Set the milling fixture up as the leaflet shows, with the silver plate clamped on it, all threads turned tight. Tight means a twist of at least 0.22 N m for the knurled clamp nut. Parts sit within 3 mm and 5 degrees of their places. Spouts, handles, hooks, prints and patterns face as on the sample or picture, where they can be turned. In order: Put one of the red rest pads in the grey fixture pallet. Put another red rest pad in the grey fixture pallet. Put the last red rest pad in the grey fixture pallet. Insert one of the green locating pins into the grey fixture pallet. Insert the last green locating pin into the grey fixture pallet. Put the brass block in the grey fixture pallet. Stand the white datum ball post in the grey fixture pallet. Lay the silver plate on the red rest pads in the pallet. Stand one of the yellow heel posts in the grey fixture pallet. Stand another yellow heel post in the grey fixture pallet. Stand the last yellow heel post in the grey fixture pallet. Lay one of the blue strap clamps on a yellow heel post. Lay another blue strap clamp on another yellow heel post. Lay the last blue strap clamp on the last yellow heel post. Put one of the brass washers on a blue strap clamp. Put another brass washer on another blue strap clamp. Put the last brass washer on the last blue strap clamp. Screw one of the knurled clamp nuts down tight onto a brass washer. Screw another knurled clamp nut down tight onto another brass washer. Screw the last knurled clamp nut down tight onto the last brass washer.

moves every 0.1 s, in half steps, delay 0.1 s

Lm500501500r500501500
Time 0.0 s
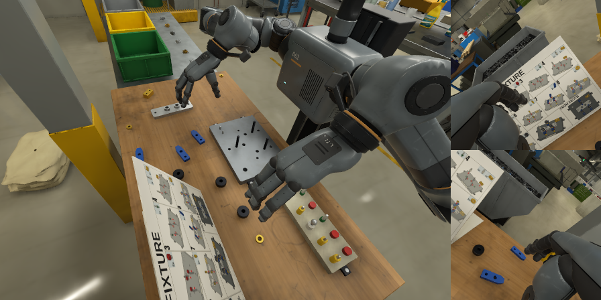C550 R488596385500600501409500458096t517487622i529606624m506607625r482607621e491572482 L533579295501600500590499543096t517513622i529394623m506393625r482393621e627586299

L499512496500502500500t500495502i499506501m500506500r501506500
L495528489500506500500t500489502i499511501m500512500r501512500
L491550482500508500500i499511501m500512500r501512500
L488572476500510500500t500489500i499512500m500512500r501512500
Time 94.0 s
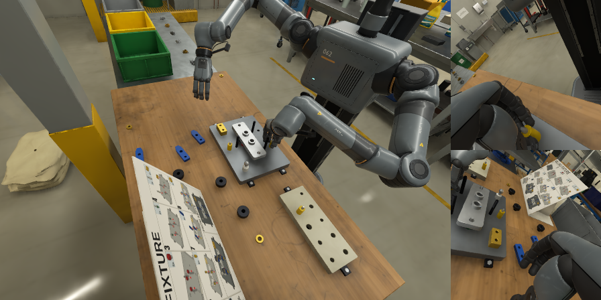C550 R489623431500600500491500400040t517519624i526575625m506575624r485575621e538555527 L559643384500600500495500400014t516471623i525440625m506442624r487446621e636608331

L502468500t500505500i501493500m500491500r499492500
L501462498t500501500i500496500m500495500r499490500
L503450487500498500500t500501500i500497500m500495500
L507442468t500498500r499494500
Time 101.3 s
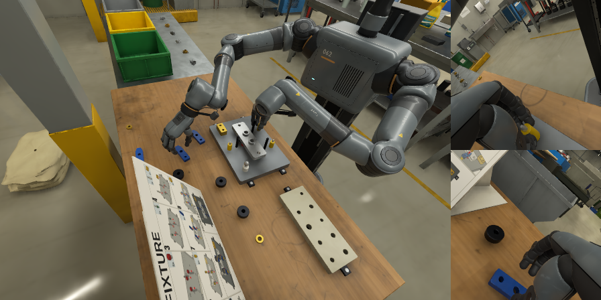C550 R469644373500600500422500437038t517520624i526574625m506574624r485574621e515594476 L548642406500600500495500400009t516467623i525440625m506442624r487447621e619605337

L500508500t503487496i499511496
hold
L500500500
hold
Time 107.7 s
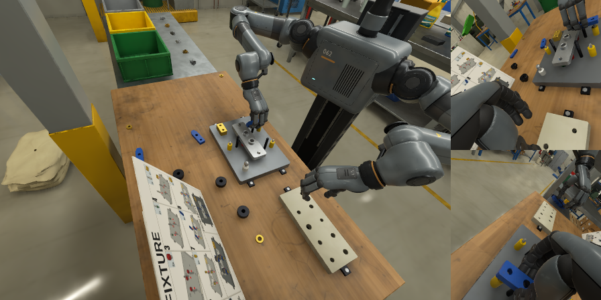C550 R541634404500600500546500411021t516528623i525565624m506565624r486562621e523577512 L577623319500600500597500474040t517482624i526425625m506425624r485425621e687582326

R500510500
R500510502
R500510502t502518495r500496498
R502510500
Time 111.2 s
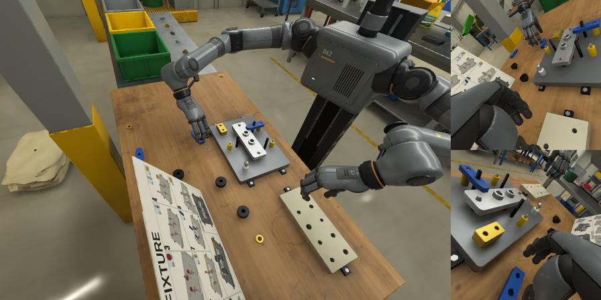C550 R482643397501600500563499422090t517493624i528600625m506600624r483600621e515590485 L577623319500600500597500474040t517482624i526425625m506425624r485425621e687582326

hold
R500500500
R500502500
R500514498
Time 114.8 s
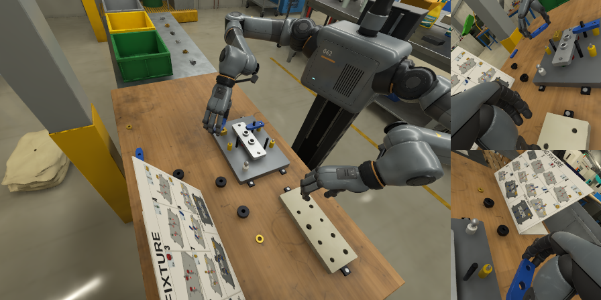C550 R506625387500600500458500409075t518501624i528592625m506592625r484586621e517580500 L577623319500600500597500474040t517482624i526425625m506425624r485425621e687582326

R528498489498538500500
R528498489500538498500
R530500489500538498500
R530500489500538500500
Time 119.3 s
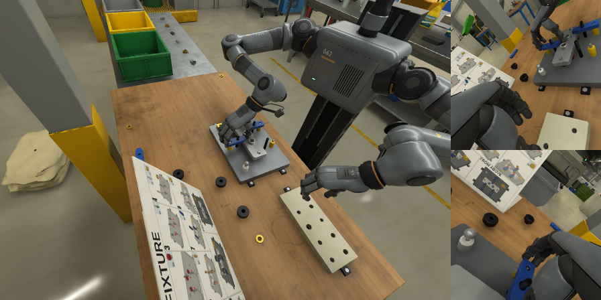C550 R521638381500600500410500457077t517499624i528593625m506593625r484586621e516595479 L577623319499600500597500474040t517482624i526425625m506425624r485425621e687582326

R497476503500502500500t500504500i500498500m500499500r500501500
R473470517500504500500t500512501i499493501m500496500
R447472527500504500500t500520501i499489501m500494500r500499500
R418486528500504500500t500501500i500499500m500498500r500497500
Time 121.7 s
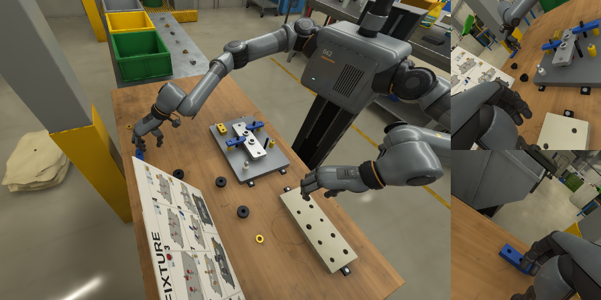C550 R441646375500600500405500468038t517519624i526573625m506574624r485574621e518592456 L577623319499600500597500474040t517482624i526425625m506425624r485425621e687582326

B516500500
R500502498 B528500500
B533500498
B526500497
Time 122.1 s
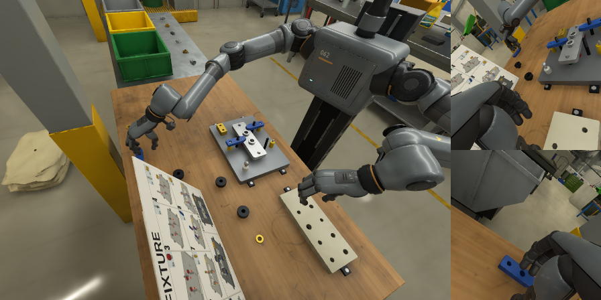C550 R436645368500600500405499468038t517519624i526573625m506574624r485574621e513592451 L572622314499600499597501475040t517482624i526425625m506425624r485425621e683582323

hold
hold
hold
hold
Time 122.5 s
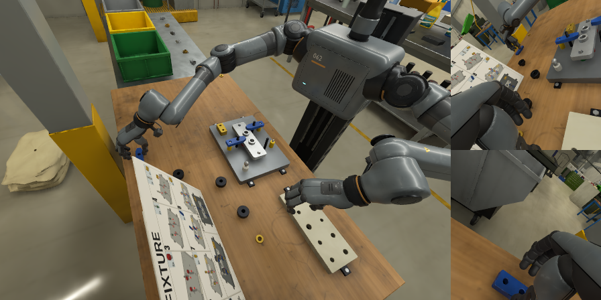C550 R430647366500600500405501469038t517519624i526573625m506574624r485574621e508592449 L565623310500600500596500474040t517482624i526425625m506425624r485425621e677582318

hold
hold
hold
hold
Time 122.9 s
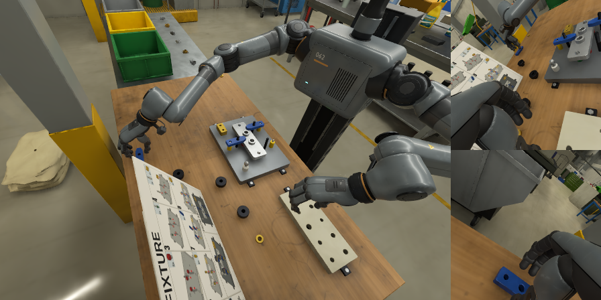C550 R431646366500600500405500469038t517519624i526573625m506574624r485574621e509593448 L567623310500600500597500474040t517482624i526425625m506425624r485425621e677582318

hold
hold
R497512503
R491522506500498500500t500503500i500498500m500498500r500498500
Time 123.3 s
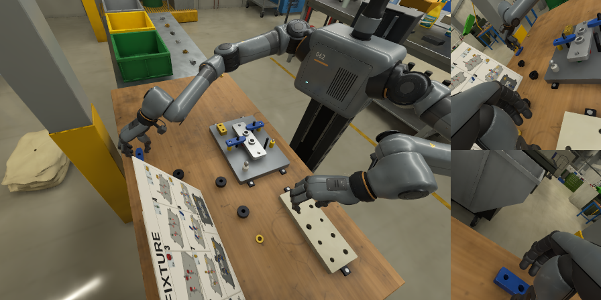C550 R432645366500600500405500469038t517519624i526573625m506574624r485574621e509592448 L568623311499600499597501474040t517482624i526425625m506425624r485425621e678582318

R496526507t500505500i500495500m500496500r500495500
R501522504
R502514501t500504500i500495500m500496500r500495500
Rt500504500i500495500m500496500r500495500
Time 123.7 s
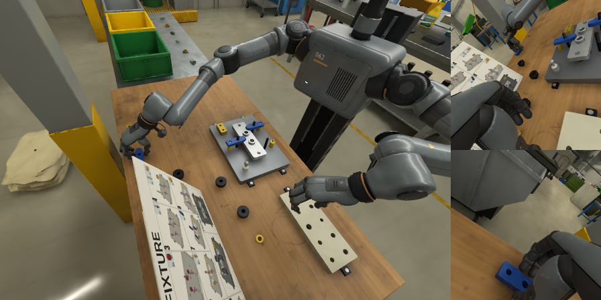C550 R431651368500600500405500468029t517524624i526569625m506570624r485570621e509595448 L567623311499600500597500474040t517482624i526425625m506425624r485425621e678582318

Rt500504500i500495500m500496500r500495500
Rt500504500i500501500m500496500r500495500
Rt500499500m500496500r500495500
Rt500504499i500496499m500499500
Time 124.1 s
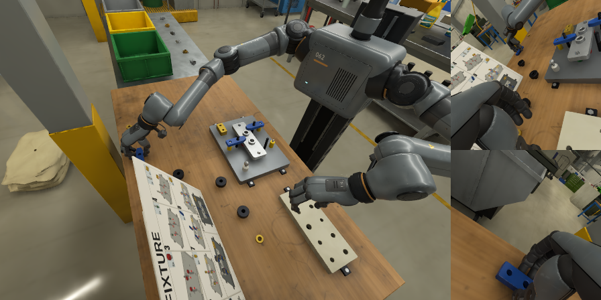C550 R431651368500600500405500468024t517526624i525567625m506566625r486564621e509595448 L567623311499600500597500474040t517482624i526425625m506425624r485425621e678582318

Rt501511497i499491498m500498499r500499500
R500498500t501520494i499488497m500497498r500498499
R500490500t502520494m500496498
R504478501500498500500i499489497
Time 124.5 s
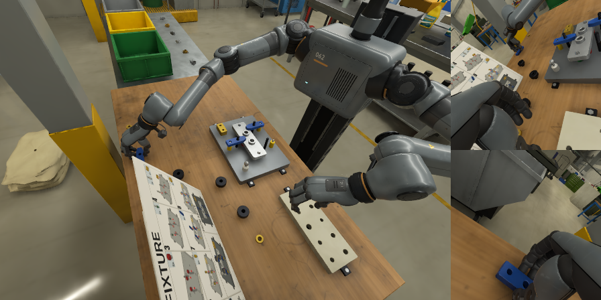C550 R431651368500600500405500468021t517528623i525565624m506566624r486563621e509595448 L567623311500600500597500474040t517482624i526425625m506425624r485425621e678582318

R525464502500490500500m500495499
R553454506500480500500
R577456510500470500500
R589460511500464500500e487482581
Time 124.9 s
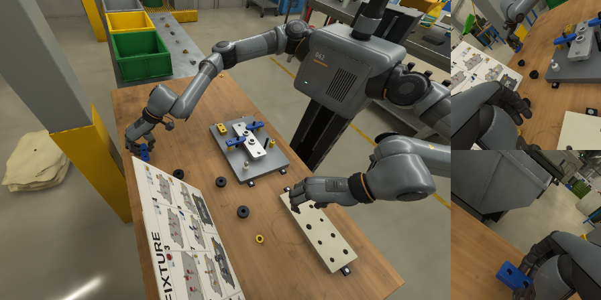C550 R438643368499600500409499458021t517528623i525565625m506565625r486562621e507593455 L567623311500600500597500474040t517482624i526425625m506425624r485425621e678582318

R594468512500462498500
R595472512500462498500
R595474510500462498500
R593476510500464500500
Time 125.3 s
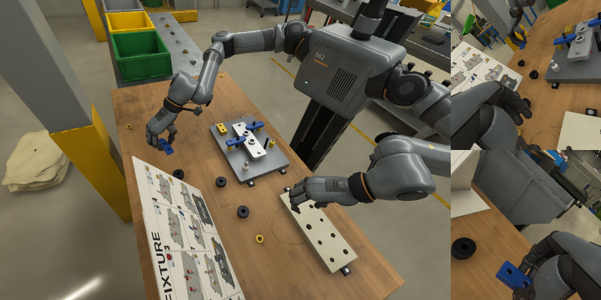C550 R458637371499600500424499435021t517528623i525565625m506565625r486562621e505590472 L567623311500600500597500474040t517482624i526425625m506425624r485425621e678582318

R595478512501462498500
R595478512501462498500
R595478510500462498500
R595480510500462500500e504476534
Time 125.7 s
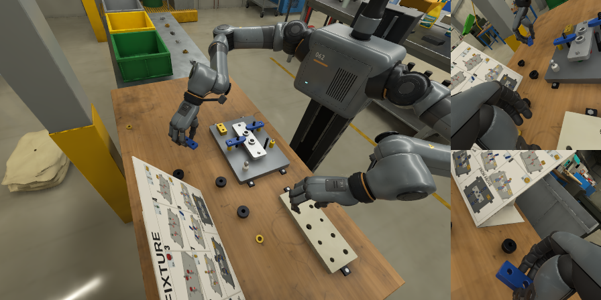C550 R479632373499600500445500416021t517528623i525565625m506565625r486562621e506588482 L567623311500600500597500474040t517482624i526425625m506425624r485425621e678582318

R595482510500462500500
R595482510500462498500
R595484510501462498500
R595486512501462498500
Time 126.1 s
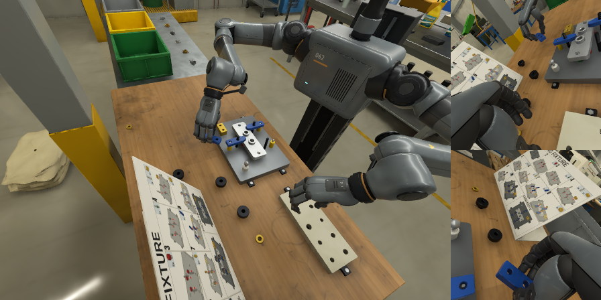C550 R499629375499600500471499404021t517528623i525565625m506565625r486562621e507584489 L567623311500600500597500474040t517482624i526425625m506425624r485425621e678583318

R593484510500462500500
R595486510500462500500
R595488510500462498500
R595490510500462498500
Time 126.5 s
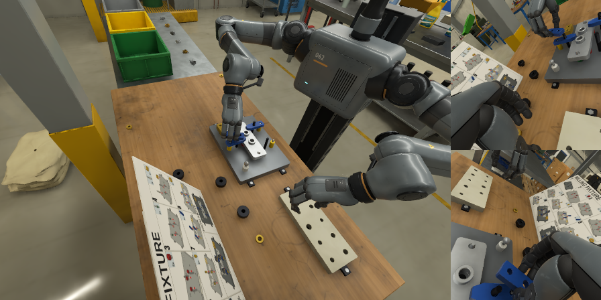C550 R520626378499600500499500400021t517528623i525565625m506565625r486562621e508582491 L567623311500600500597500474040t517482624i526425625m506425624r485425621e678583318

R593492510500464500500
R589494511502466500500
R572498509501472498500
R553500506500478498500
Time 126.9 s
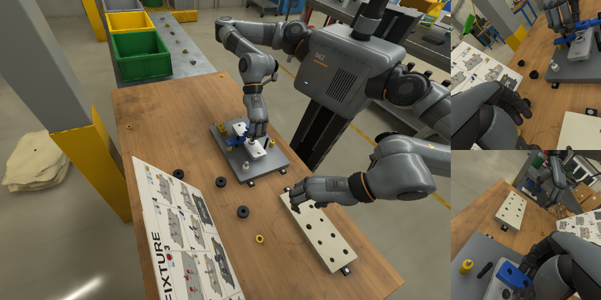C550 R539625380499600500525500403021t517528623i525565625m506565625r486562621e507582490 L567623311500600500597500474040t517482624i526425625m506425624r485425621e678583318

R542502504500482500500e499520486
R544502504500482500500e510594475
R540510505500484500500t502518495m500494497e531656468
R530516505500488498500e552660467
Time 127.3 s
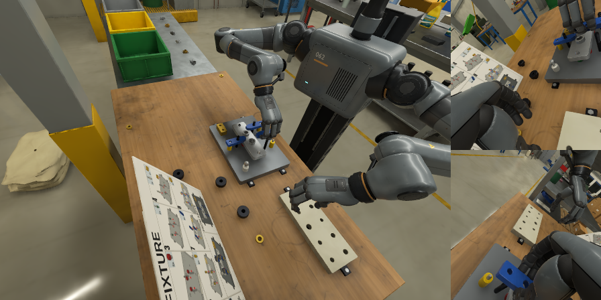C550 R549626381500600500539500408021t517528623i525565625m506565625r486562621e507591486 L567623311499600500597500474040t517482624i526425625m506425624r485425621e678582318

R517510504e541600476
hold
R502498500
hold
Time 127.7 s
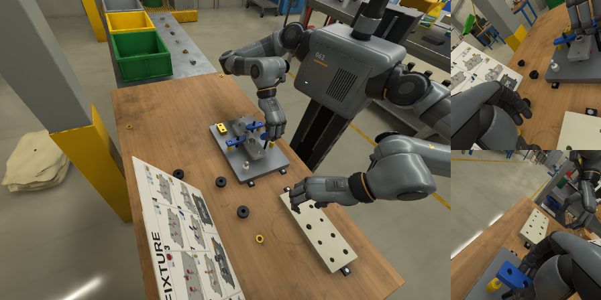C550 R552628382500600500542500409021t517528623i525565625m506565624r486562620e515613482 L567623311499600500597500474040t517482624i526425625m506425624r485425621e678582318

R500500500
R500504498500498500500
R497506497500494500500
R498508499
R500510500
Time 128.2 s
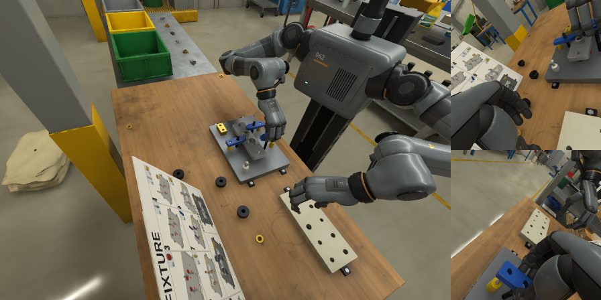C550 R552629381500600500544500410021t517528623i525565625m506565624r486562620e515613481 L567623311499600500597500474040t517482624i526425625m506425624r485425621e678582318

R502510500
R502510500
R500510500
R500510500
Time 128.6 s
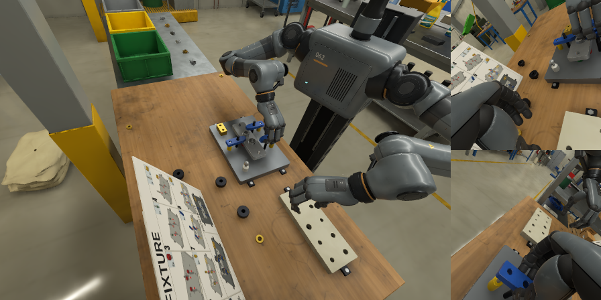C550 R552631381500600500545500410021t517528623i525565625m506565624r486562620e515614482 L567623311499600500597500474040t517482624i526425625m506425624r485425621e678582318

R500510502
R500510502
R500510500
R500510500
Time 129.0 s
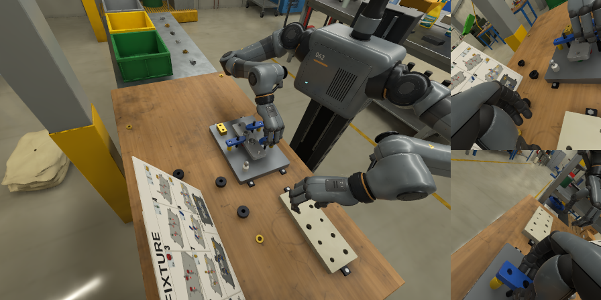C550 R552634381500600500545500411021t517528623i525565625m506565624r486562620e516615483 L567623311500600500597500474040t517482624i526425625m506425624r485425621e678582318

R500510500
R500510500
R500510500
R500510500
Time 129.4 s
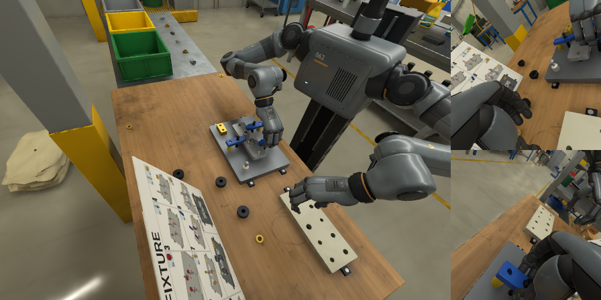C550 R552636381500600500545500411021t517528623i525565625m506565624r486562620e517616483 L567623311500600500597500474040t517482624i526425625m506425624r485425621e678582318

R500510500
R500508500
R500498500
hold
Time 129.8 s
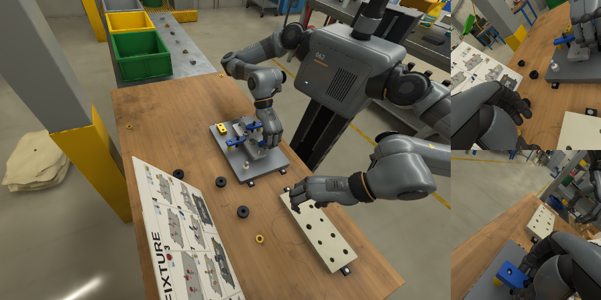C550 R552638381500600499545499410021t517528623i525565625m506565624r486562620e517616484 L567623311499600500597500474040t517482624i526425625m506425624r485425621e678582318

hold
hold
hold
R500500500
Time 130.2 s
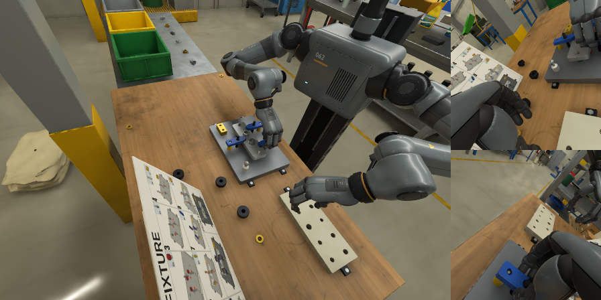C550 R552637381500600500545500410021t517528623i525565625m506565624r486562620e517616484 L567623311499600500597500474040t517482624i526425625m506425624r485425621e678582318

hold
hold
Ri499488497m500495498r500499500
Lt500502500i500497500m500502499
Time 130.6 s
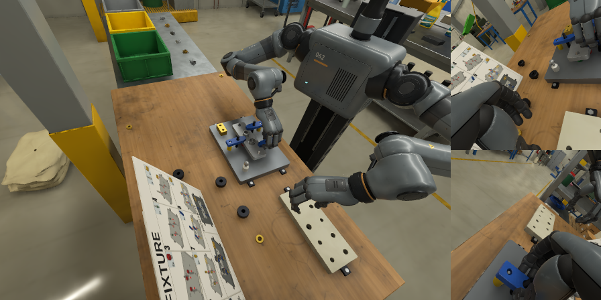C550 R552637381500600500545500410021t517528623i525565625m506565624r486562620e517616484 L567623311499600500597500474040t517482624i526425625m506425624r485425621e678582318

Lt500509501i501489502m500514492r501508497
Lt500521501i502478501m500527475r502526483
Lt500524499i502477499m500528463r502534463
Lt501522497i502481497m500516464r501524455
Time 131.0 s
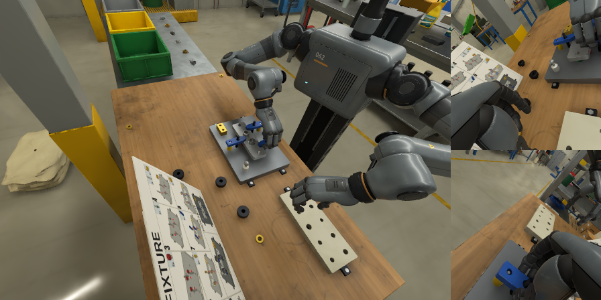C550 R552637381500600500545500410021t517528623i525565625m506565624r486562621e517616484 L567623311499600500597500474051t516495625i528409627m506446608r486443611e678582318

Lt500514497m500504478r500511466
Lm500502490r500500484
Lm500501494r500500492
hold
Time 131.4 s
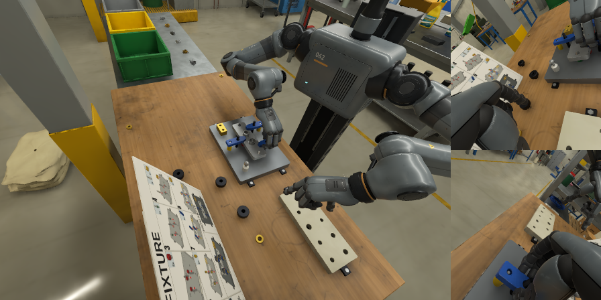C550 R552637381500600500545500410021t517528623i525565625m506565624r486562621e517616484 L567623311499600500597500474071t517513622i529395624m506456579r487460571e678582318

Rt502517496i499490497m500496499r500499500 Lt500499500i500501500
Rt501508498i500495498m500498499 L488502495500506500500t500493502i499506501
R500498500t500499500i500501500m500501500r500501500 L474506486500514500500t500489502i499511501
L453520474500522500500t500486501i499515499
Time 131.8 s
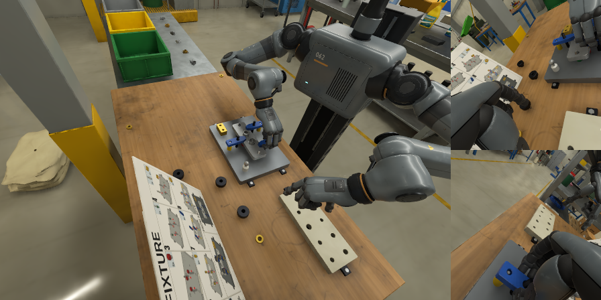C550 R552637381500600500545500410022t517527623i525565625m506565624r486562621e517616484 L566623310499600500596500471066t517510623i529399625m506456575r487460567e676583318

Rt500499500i500502500m500502500r500502500 L436536466500530500500t500486496i499513495
R500490500t500498500i500502500m500502500r500503500 L427550462500536500500t500489493i499512489
R498478500t500500499i500501500m500501500r500501500 L427556460500538500500t500489486i499512486
R494456501500502500500t500494500i501507500m500506500r499508500 L429560462498536500500t500489487i499511489
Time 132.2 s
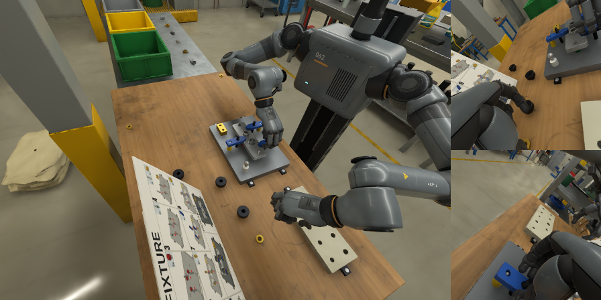C550 R552636381500600500545500410026t517525624i525567625m506568624r486564621e517616483 L552632302500600501586501449039t517493619i527417617m506456575r487460567e658594314

R488436501500504500500t500494500i501508500m500507500r499510500 L432562465498534500500t500490491i499509495
R463434501500510500500 L446556474498526500500t500492496i500502498
R432444500500518500500i500503500 L465544482498516500500t500497499i499503500
R412464501500524500500r500502500 L483526490498508500500t500500499i500501499
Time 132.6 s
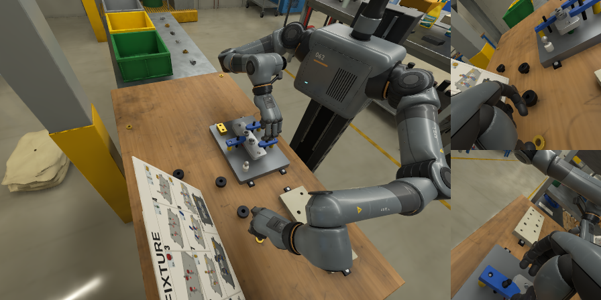C550 R546623381500600500539500408039t517519623i526575625m506574624r485574621e514611482 L539645296500600501572500431023t517481608i526427609m506456575r487460567e634599316

R399484500500528500500 Lt501498499i500505499m500500498r500500499
R395496499502528500500 Lt500499500i500501500m500500499r500500499
R393500499500528500500 Lt501498500i500503500
R397502498500528502500 Lt500500501i500498501m500500501r500500501
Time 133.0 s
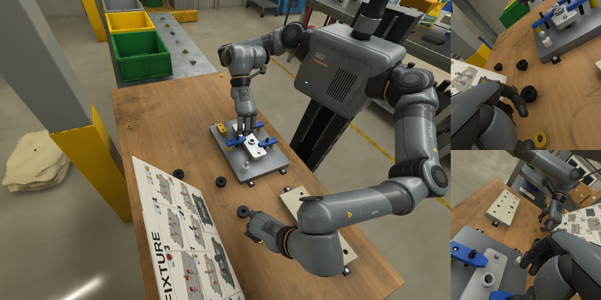C550 R524620381501600500520500402040t517519623i526575625m506575624r485575621e512607486 L538647295500600500571500429020t517479607i526430609m506456574r487460566e630599317

R401506499500528502500 Lt500499500i500499500r500500501
R421510499500522500500 L500500500
R446516499500514500500
R473514500500508502500
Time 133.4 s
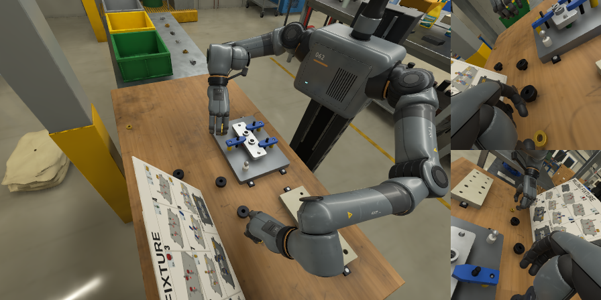C550 R505621381501600500502500400040t517519623i526575625m506575624r485575621e512605487 L538647295500600500571500430019t518478607i526429609m506456575r487460567e630599317

R492506500
hold
hold
L500510500
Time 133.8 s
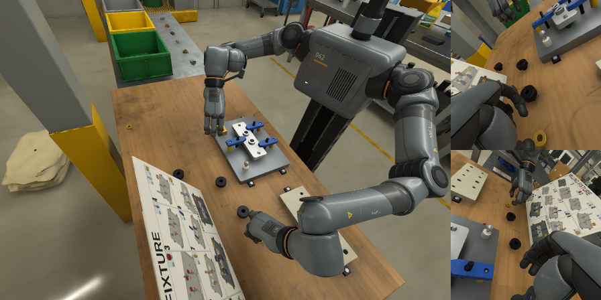C550 R503623380500600500500500400040t517519623i526575625m506575624r485575621e512606487 L538647295500600500571500430019t518478607i526429609m506456575r487460567e630599317

L500524498
L500536498
L500540498t500497500i500502500
L500536498t500495500i500505500
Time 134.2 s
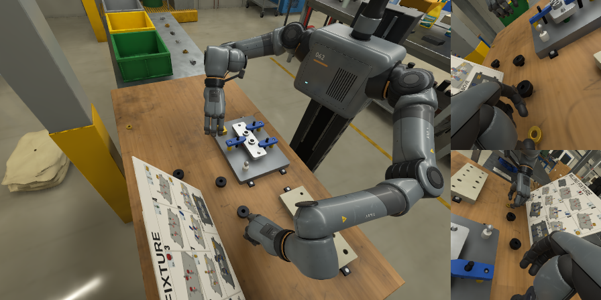C550 R503623380500600500500500400040t517519623i526575625m506575624r485575621e512606487 L538652295500600500571500430019t518478607i526429609m506456575r487460567e629601318

L500526498
L501514498i500505500
Li500505500
Lt500499500
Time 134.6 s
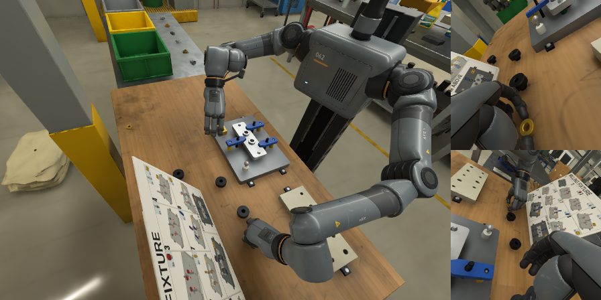C550 R503623381500600500500500400040t517519623i526575625m506575624r485575621e512606487 L538657294500600500571500430012t518474607i526435609m506456575r487460567e628603319

Lt500498500
Lt500500499i500501500r500500499
Lt500498499i500503498m500500497r500500497
Lt501496499i500505498
Lm500500497r500500497
L500502500t500495499i499506498m500500497r500500497
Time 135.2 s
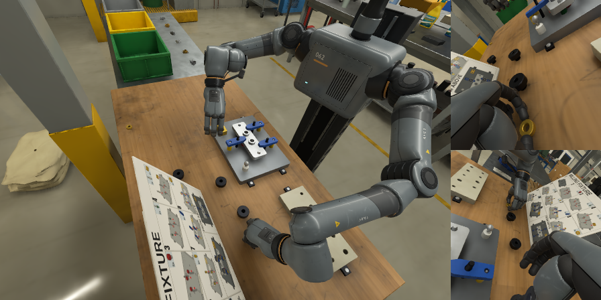C550 R503623381500600500500500400040t517519623i526575625m506575624r485575621e512606487 L538657294500600500571500430010t517473607i525437608m506456573r487460565e628603319

L500500500m500500497r500500497
L500492500t500495499m500500497r500500497
L501480504m500500497r500500497
L503458520t502497499i500504499m500500497e522486488
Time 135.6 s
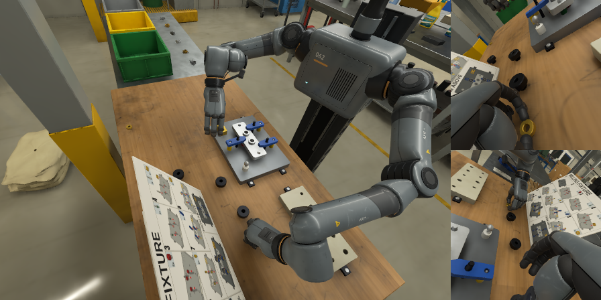C550 R503623380500600500500500400040t517519623i526575625m506575624r485575621e512606487 L538657294500600500571500430009t517472607i525438608m506456569r487460561e628602319

L508440541500502500500t502498499i500502499m500500497r500499498
L512438565
L515444585500504500500i500503499r500499500
L515450595
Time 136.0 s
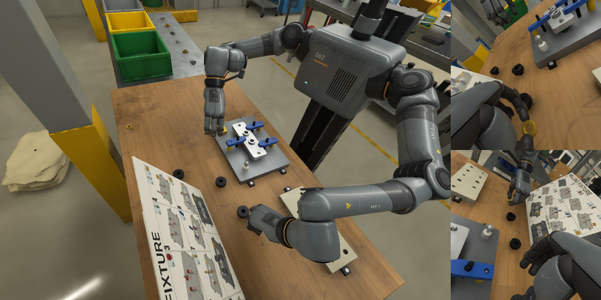C550 R503623380500600500500500400040t517519623i526575625m506575624r485575621e512606487 L539646303500600500570500429009t518472608i525438609m506456566r487459559e635600317

L514458600500504500500t500497499i500504499m500499500r500499500
L514464601502504500500t500496498i500505498m500499499r500499499
L517468603502504500500r500499498
L517472603502504500500t501495498i500506498m500500498e516496498
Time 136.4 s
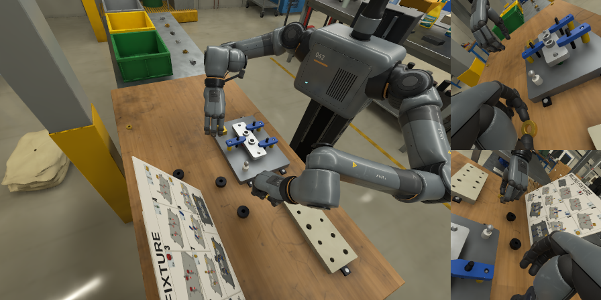C550 R503623380500600500500500400040t517519623i526575625m506575624r485575621e512606487 L542636324500600499568500427009t517472608i525438609m506455565r487458559e643600315

L515474605502504500500e510494498
L515476605502504500500t501494498i499507497m500500499
L515478605500504500500
L517484605500504500500
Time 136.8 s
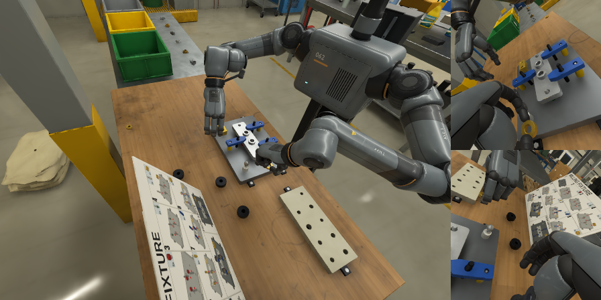C550 R503623380500600500500500400040t517519623i526575625m506575624r485575621e512606487 L546630347500600500566500425009t517472608i525438609m506455564r486457557e645599315

L517490605502504500500
L515502603502504500500
L513514594500504500500
L510524567
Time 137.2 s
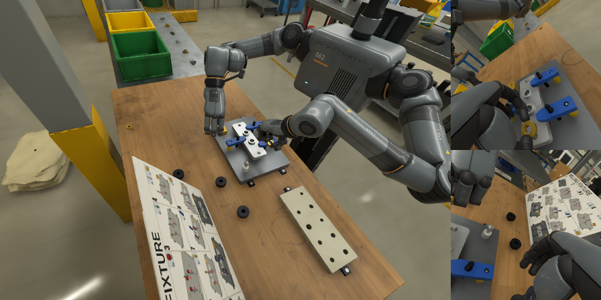C550 R503623380500600500500500400040t517519623i526575625m506575624r485575621e512606487 L549628370500600500564500423009t516472608i525438609m506455564r486457557e642601316

L507528537
L504520516
hold
hold
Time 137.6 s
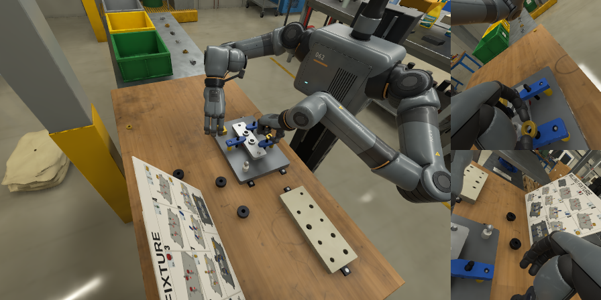C550 R503623380500600500500500400040t517519623i526575625m506575624r485575621e512606487 L550633380500600499563499423009t516472608i525438609m506455564r486457557e640605318

hold
L498500499
L496502499
R500500500 L494504499
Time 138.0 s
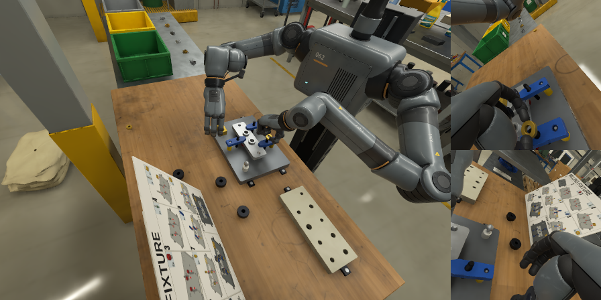C550 R503623380500600500500500400040t517519623i526575625m506575624r485575621e512606487 L550633380500600500563500423009t516472608i525438609m506455564r486457557e640605318

L496508499
L500510500
L502510500
L500510500
